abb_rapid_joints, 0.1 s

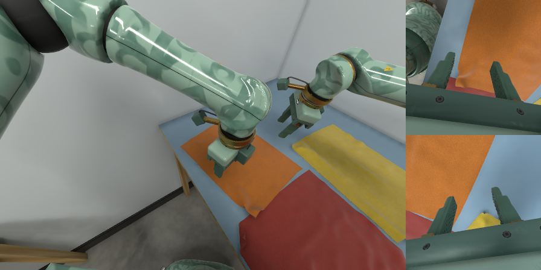R joints 104 49 -94 99 -114 90 -59, 553 -223 932, 14 17 -98, 98 -14 12, 56. L joints 126 3 -111 108 129 -78 -10, 387 -36 936, 5 1 -100, 78 -63 4, 56. Torso joints 256. Base. Head 6 49. Camera 179 8 1287, 66 6 -75, 10 -100 0
T_ROB_R: MoveAbsJ [104.5,49.4,-94.1,99.3,-114.4,89.6,-58.9], vmax, fine, tool0;
T_ROB_R: g_MoveTo 55.9;
T_ROB_L: MoveAbsJ [126.4,2.8,-111.0,108.2,128.5,-77.5,-9.6], vmax, fine, tool0;
T_ROB_L: g_MoveTo 56.3;
Set_torso [255.5];
Set_base [0.0,0.0,0.0];
Set_head [5.6,48.7];

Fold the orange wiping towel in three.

T_ROB_R: MoveAbsJ [103.6,45.3,-92.9,93.8,-113.1,90.6,-53.6], vmax, fine, tool0;
T_ROB_L: MoveAbsJ [125.6,5.8,-111.8,107.1,129.8,-77.8,-10.4], vmax, fine, tool0;
Set_base [0.2,0.0,0.0];
Set_head [5.6,48.6];
